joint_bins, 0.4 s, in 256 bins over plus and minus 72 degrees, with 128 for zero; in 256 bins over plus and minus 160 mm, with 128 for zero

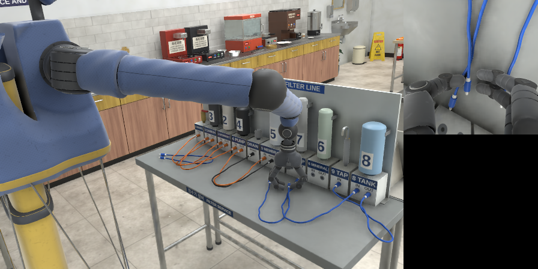R joints 80 49 -105 84 -66 -4 -5, 793 -435 7, 0 1 -100, -64 77 0, 21, tips 0 -22 159, 15 21 160, -15 21 160. Torso joints 866. Camera -225 -1323 788, 52 77 -36, 81 -59 -8

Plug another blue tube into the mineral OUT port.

128 128 128 128 129 128 128 38 128 127 128 128 126 128 128 126 128 128
